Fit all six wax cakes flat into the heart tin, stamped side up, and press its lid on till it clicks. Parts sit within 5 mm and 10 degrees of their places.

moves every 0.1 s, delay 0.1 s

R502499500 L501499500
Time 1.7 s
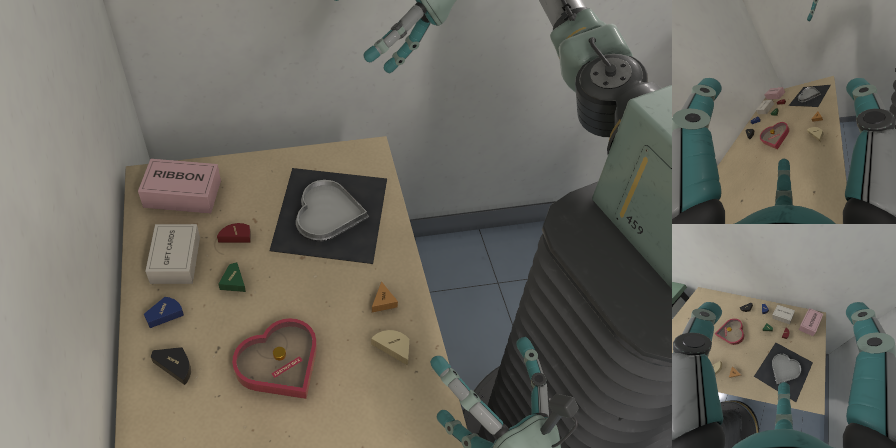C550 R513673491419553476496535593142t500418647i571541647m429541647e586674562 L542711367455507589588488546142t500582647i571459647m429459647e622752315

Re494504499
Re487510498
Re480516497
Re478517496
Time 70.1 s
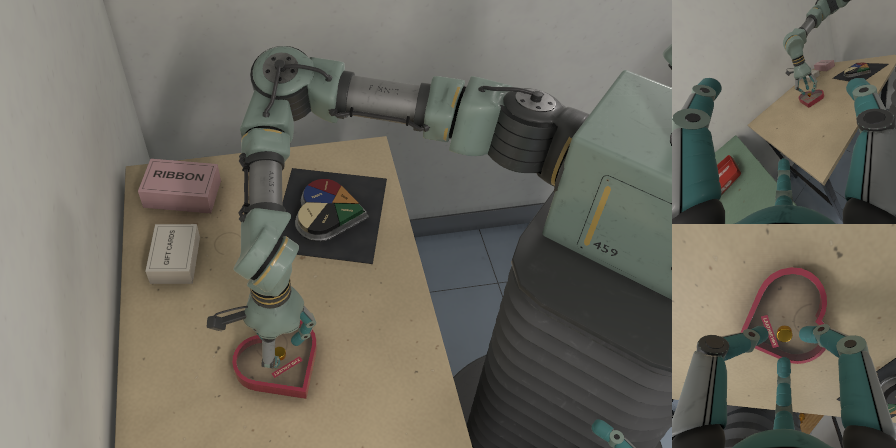C550 R475766412500600500518500598036t500474646i523513645m477513646e481685479 L567711332416507554554488584142t500582647i571459647m429459647e663752326

R501515500t500503501i498499501m503499501
R501515500t500502501i499500502m501500502
R501513500t500503499i497498499m503498499
R501508500t500513495i485491493m516491492
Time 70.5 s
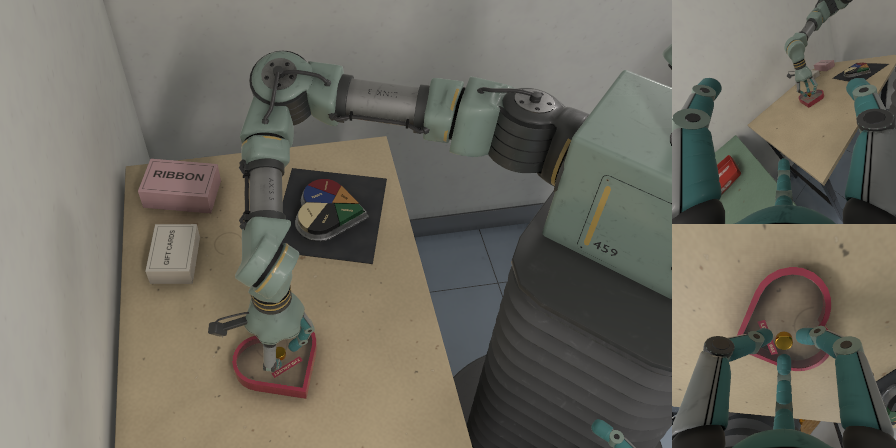C550 R475771412500600500518500598030t500477646i521512646m480512647e481686478 L567711332416507555554488584142t500582647i571459647m429459647e663752326

Rt500503499i497498499m504497498
Rt500506498i491495497m509495496
Rt500499501i500500501m500500501
Rt500509496i488493494m512493494
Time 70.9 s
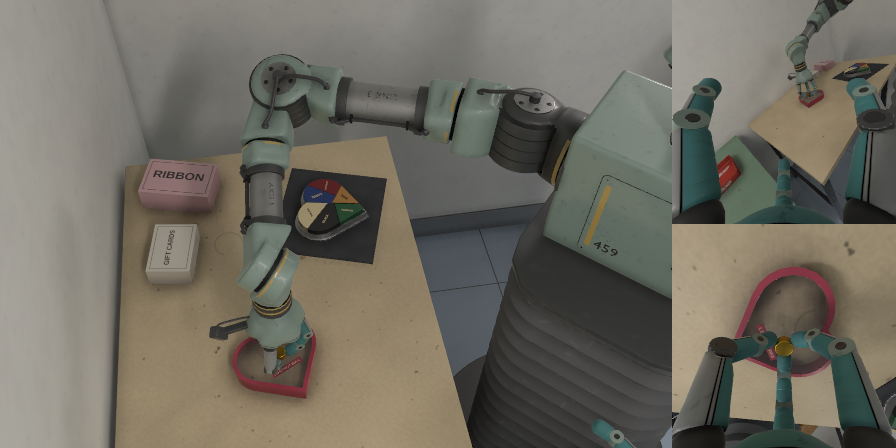C550 R475772412500600500518500598015t500484645i514508644m487508644e481687477 L567711332416507555554488584142t500582647i571459647m429459647e663752326

Rt500518491i478487486m522487486
Rt500521488i475485481m525485481
Ri476486482m524486482
hold
Ri476486483
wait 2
R501491501
R502483502
R504469511500497500500
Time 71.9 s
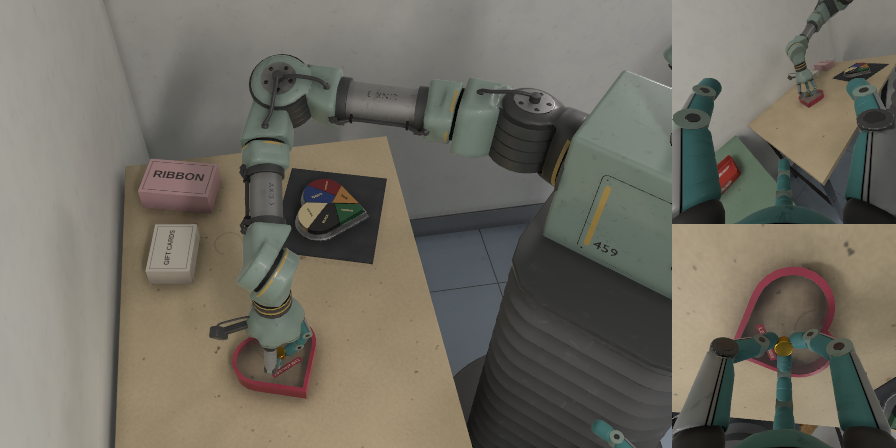C550 R475770412500600500517500598015t500484644i514508644m488508644e481686478 L567711332416507555554488584142t500582647i571459647m429459647e663752326

R507462524500494500500
R511467546500488500500
R516479565500483500500
R520491578500479500500
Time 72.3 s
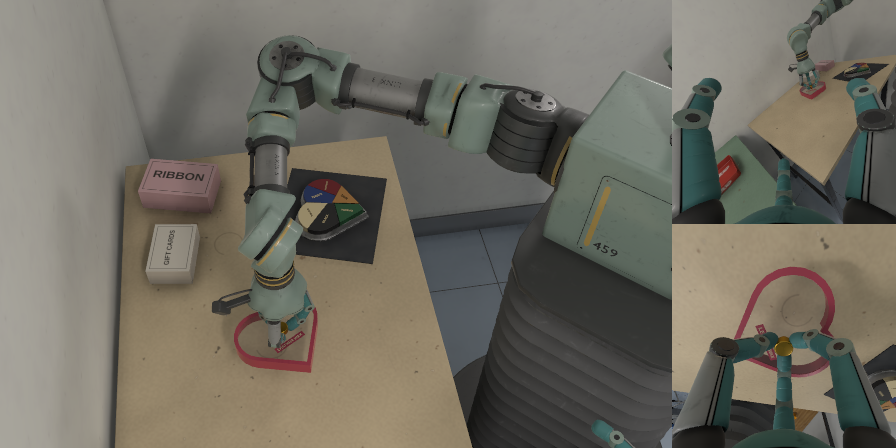C550 R478761424500600500507500600015t500484644i514508644m488508644e486686492 L567711332417507555554488584142t500582647i571459647m429459647e663752326

R521497582500478500500
R521499583500477500500e556528576
R521499582501477500500e562525571
R522499582501477500500e569520566
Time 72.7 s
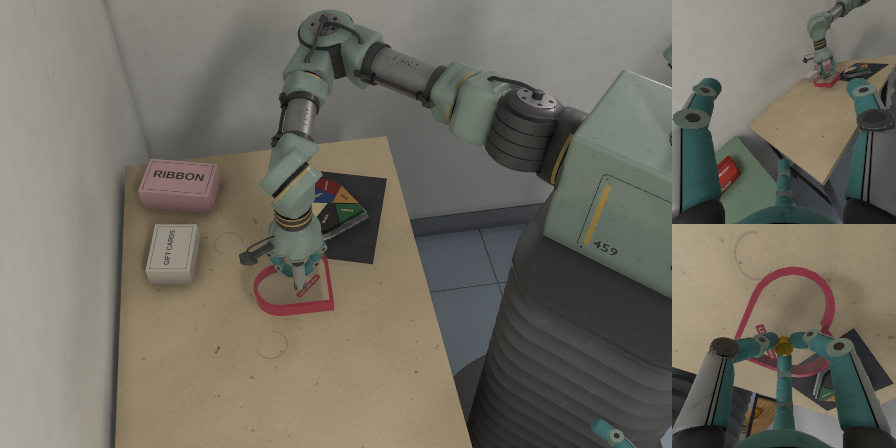C550 R486760454500600499479501598015t500484644i514508644m488508644e504694518 L567711332416507555554488584142t500582647i571459647m429459647e663752326

R522499582501477500500e572509558
R521498584501477500500e577500553
R520498583501477500500e577489546
R519499577501479500500e571484536
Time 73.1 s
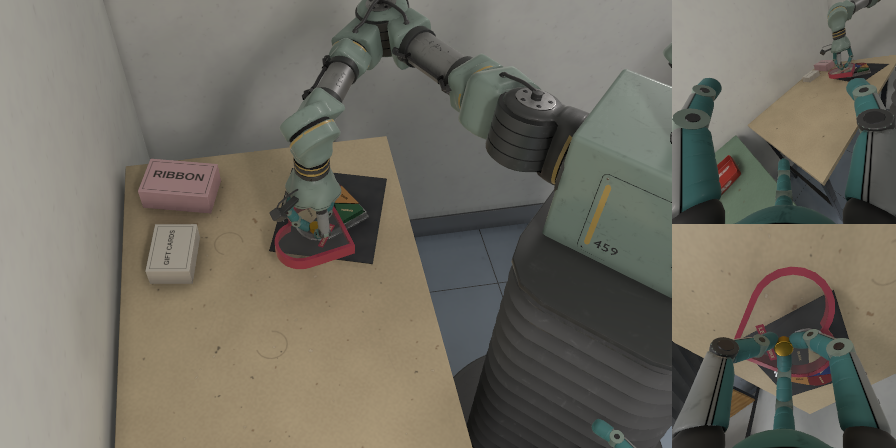C550 R492760477500600499458501591015t500484644i514508644m488508644e529696537 L567711332416507555554488584142t500582647i571459647m429459647e663752326

R517501567501481500500e562484527
R512506547500487500500
R507511527500492501500
R504510511
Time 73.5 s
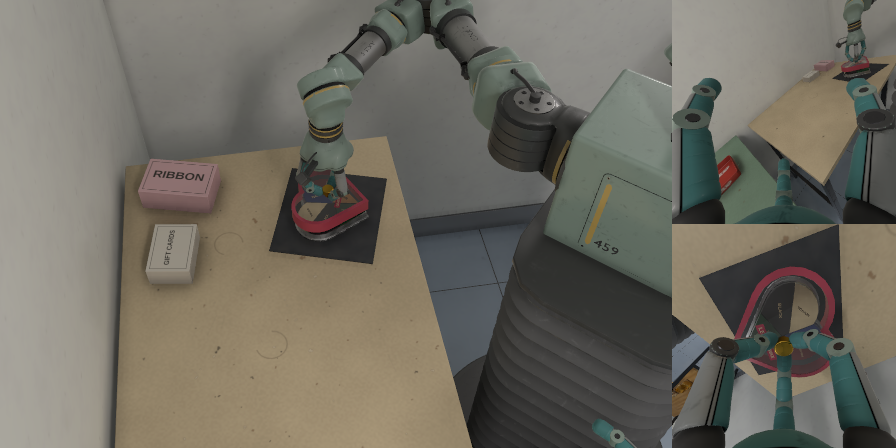C550 R496762495500600499443501582015t500484644i514508644m488508644e546692543 L568711332416507555554488584142t500582647i571459647m429459647e663752326

R502506503
hold
hold
hold
R501502501
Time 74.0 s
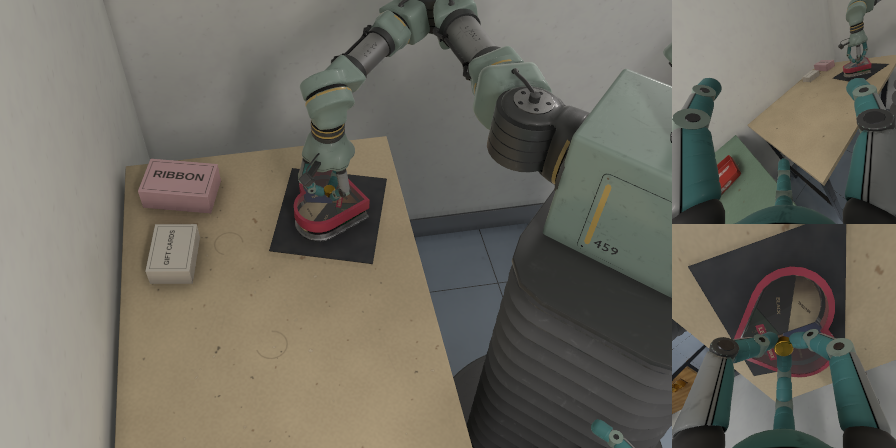C550 R496764496500600500442500582015t500484644i514508644m488508644e547693544 L567711332416507555554488584142t500582647i571459647m429459647e663752326

R501506501
R501508501
R501509500t500519489m523485483
R501508500
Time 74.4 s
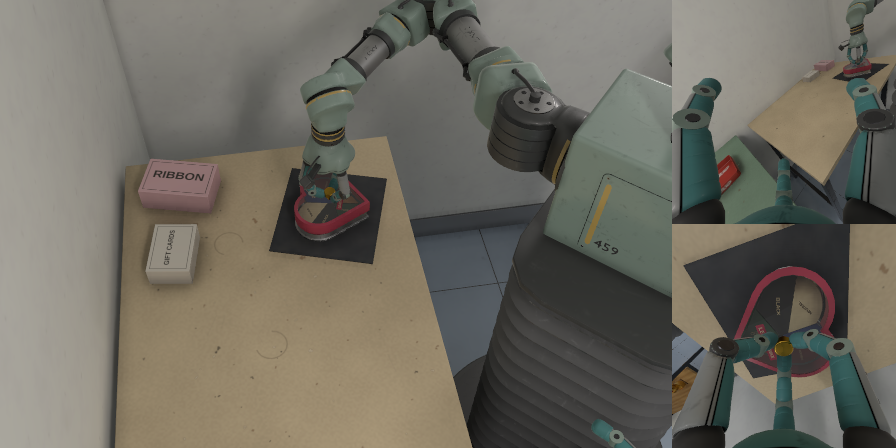C550 R496767496500600500442500582015t500484644i514508644m488508644e547694544 L567711332416507555554488584142t500582647i571459647m429459647e663752326

R502507500
R502507500
R501506500
R501504500
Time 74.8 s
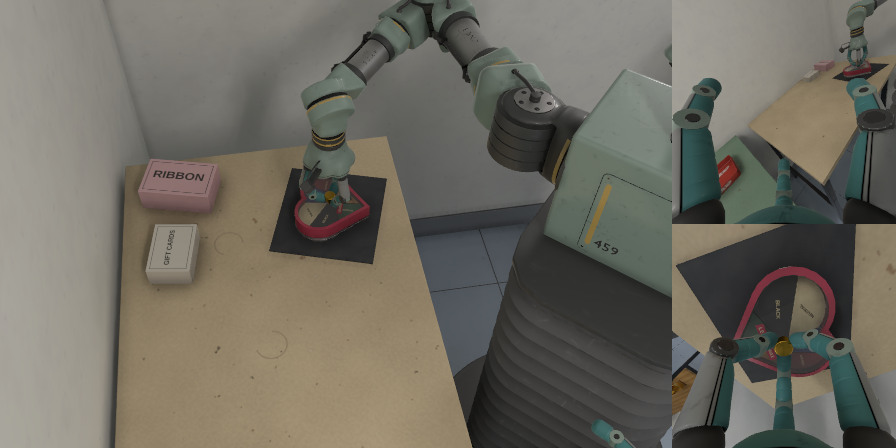C550 R496770496499600500442500582015t500484644i513508644m487507644e546695543 L567711332416507554554488584142t500582647i571459647m429459647e663752326

hold
hold
R501502501e501506500
R501504501e499505499
R501506501e499506499
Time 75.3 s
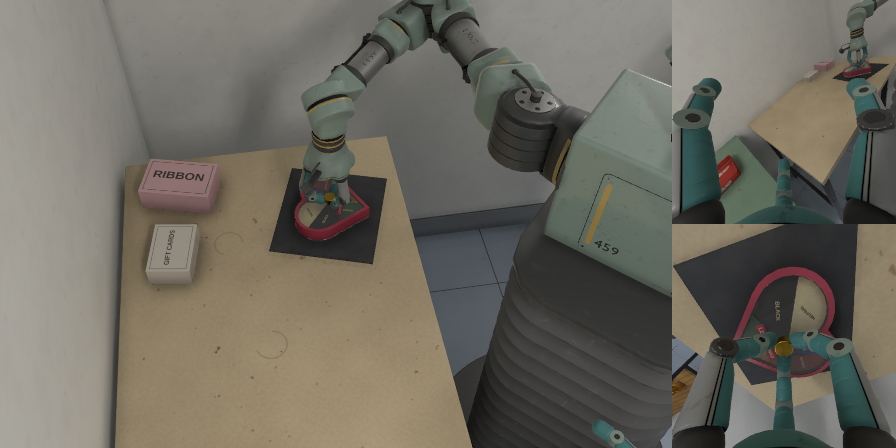C550 R496770496499600499442500582015t500484644i513508644m487507644e546696543 L567711332416507555554488584142t500582647i571459647m429459647e663752326

R501508501e498504499
R501510501e500506500
R501512501
R501513501
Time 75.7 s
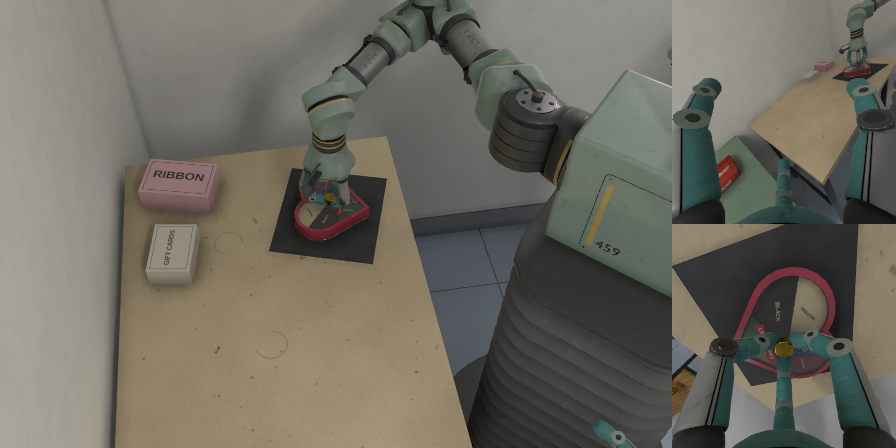C550 R496771496499600500442500582015t500484644i513508643m487508643e546697543 L568711331416507555554488584142t500582647i571459647m429459647e663752326

R502514502
hold
R501514502
hold
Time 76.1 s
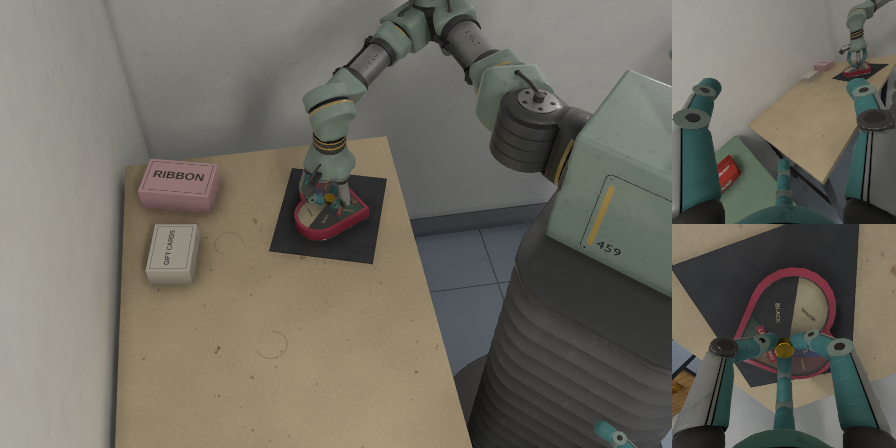C550 R496771495498600500442499582015t500485643i513509643m487508643e546697543 L568711331416507555554488584142t500582647i571459647m429459647e663752326

R501513502
R501510502
R501506502
R501501502
R501497502
R501494502
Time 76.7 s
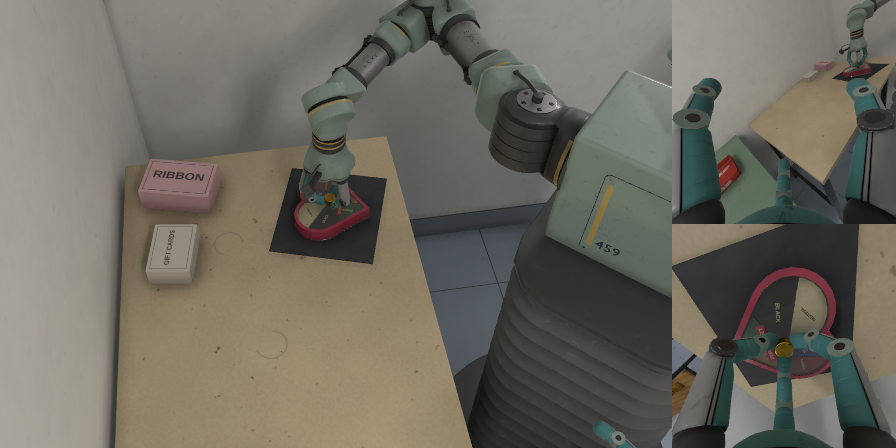C550 R496771496499600500442500582015t500484644i513508643m487508643e546696543 L567711331416507555554488584142t500582647i571459647m429459647e663752326

R502492501
R502491501
Rm524486483
hold
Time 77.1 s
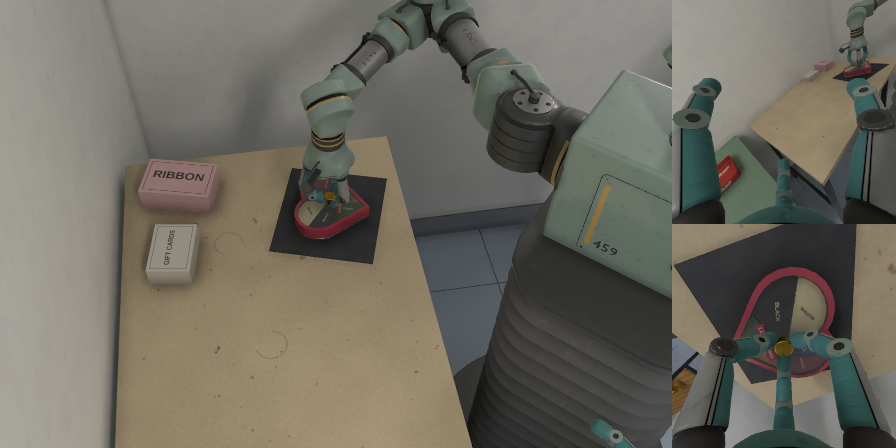C550 R496769496500600500442500582015t500484644i513508644m487508644e546695543 L567711332416507554554488584142t500582647i571459647m429459647e663752326

hold
hold
R501500500
R501502500
R501504500500500501500e501506500
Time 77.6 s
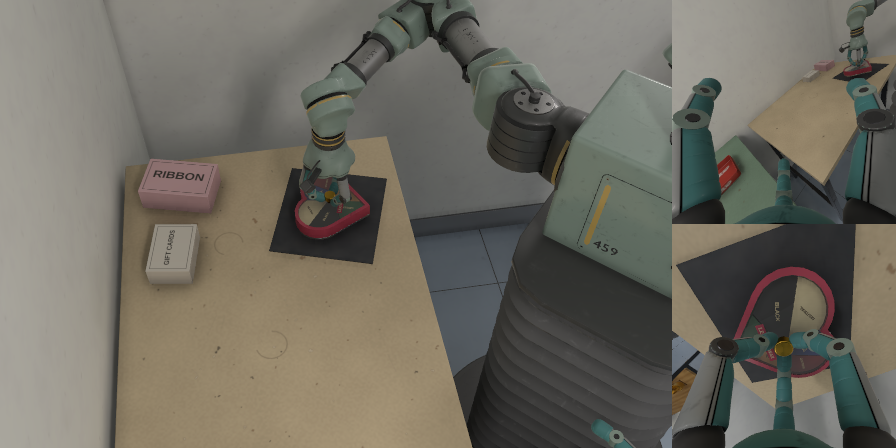C550 R496769496500600500442500582015t500484644i514508644m488508644e546695543 L567711332416507554554488584142t500582647i571459647m429459647e663752326

R501504500t500515492i481489488m518489488
R501502500t500505498i493496497m507496497
Rt500499500i501500500m499500500
Rt500498500i502501500m498501500
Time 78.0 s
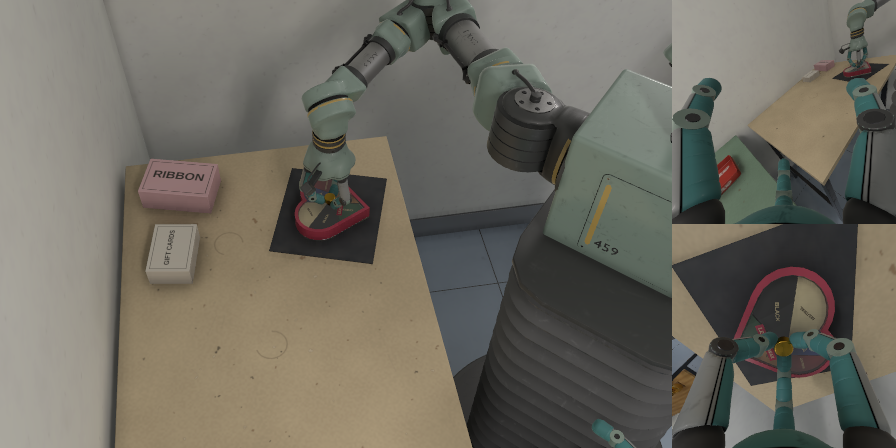C550 R496770496499600500442500582017t500483644i514508644m487508644e547696543 L568711332416507555554488584142t500582647i571459647m429459647e663752326

Rt500497500i502501500m498501500
Ri502501500m498501500
Rt500498500
Rt500499500
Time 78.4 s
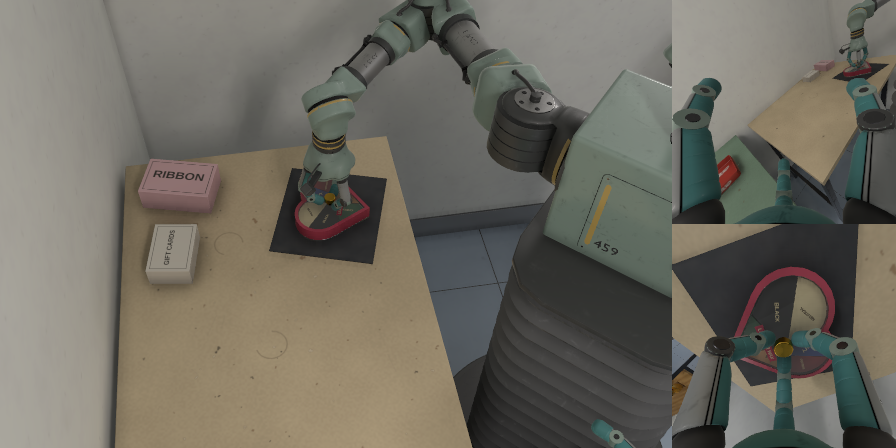C550 R496771496499600500442500582023t500479644i517510644m484510644e547696543 L567711332416507555554488584142t500582647i571459647m429459647e663752326

R501498500t500498501i503502501m496502501
R501492500t500496502i504502502m495503502
R501483500i504502502m495503502
R500468501501500501500t500497501i503502501e500484501
R497455502502500503500t500495501i505503501m495503501e502480502
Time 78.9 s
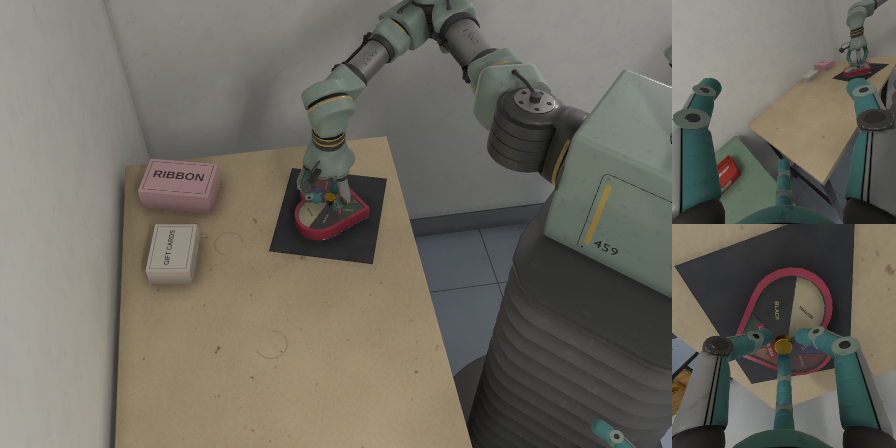C550 R496767496499600500442499582032t500476646i521512646m479512646e547694544 L567711332416507555554488584142t500582647i571459647m429459647e663752326

R490447506506500510500t500487500i512507500m489506500e505477503
R483445511510501517500t500482500i515509500m485509500e507476502
R476452515513501524500t500486500e508479502
R473461516514501527500m492504500e508484502
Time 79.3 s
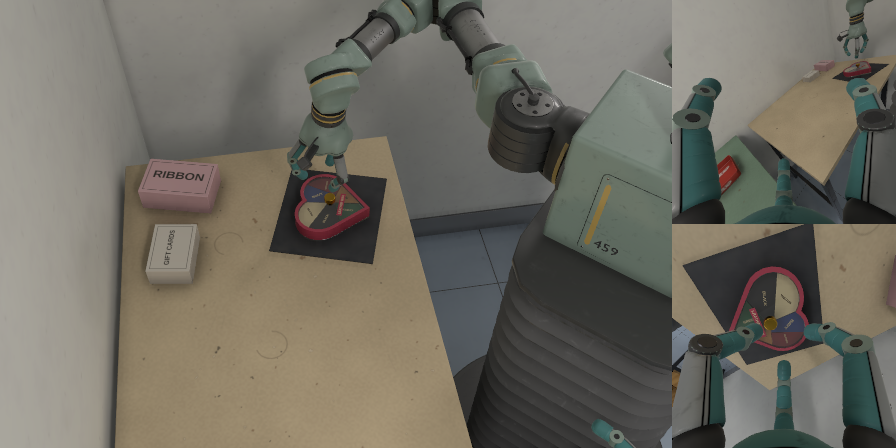C550 R490748500480597511445480581066t500458647i535521646m465521646e549686544 L567711332416507555554488584142t500582647i571459647m429459647e663752326

R476472513512501524500e506490502
R482481509509501518500
R490488505
R496495503503500505500
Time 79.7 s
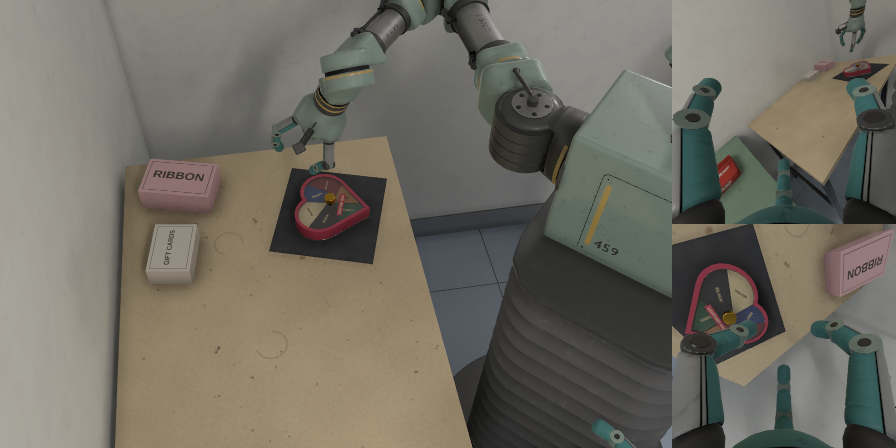C550 R483743503463591520451462579069t500457647i537521646m463521646e550684545 L567711332416507554554488584142t500582647i571459647m429459647e663752326

hold
hold
hold
hold
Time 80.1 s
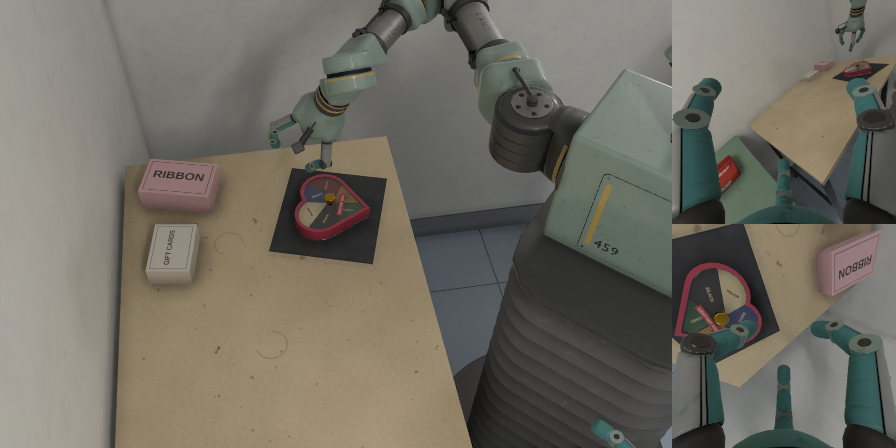C550 R483742503461590521451461578069t500457647i537521646m463521646e550683545 L567711332416507555554488584142t500582647i571459647m429459647e663752326

hold
hold
hold
hold
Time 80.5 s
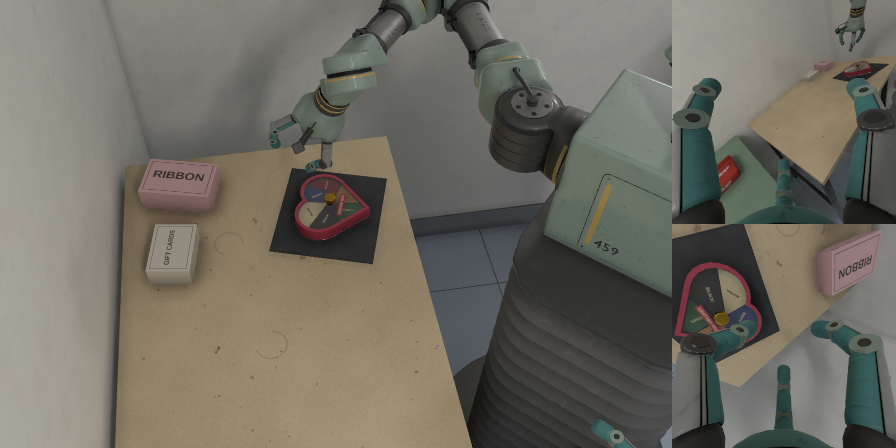C550 R483742503461590521451461578069t500457647i537521646m463521646e550683545 L567711332416507555554488584142t500582647i571459647m429459647e663752326

hold
hold
hold
hold
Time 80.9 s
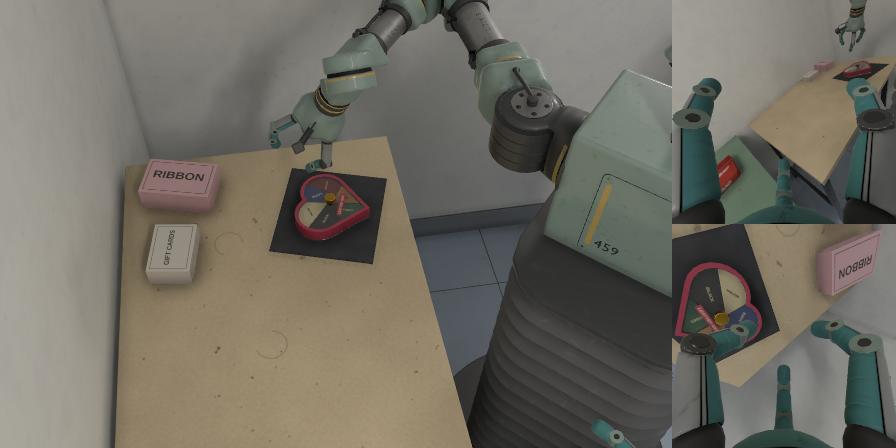C550 R483742503461590521451461578069t500457647i537521646m463521646e550683545 L567711332416507555554488584142t500582647i571459647m429459647e663752326

done
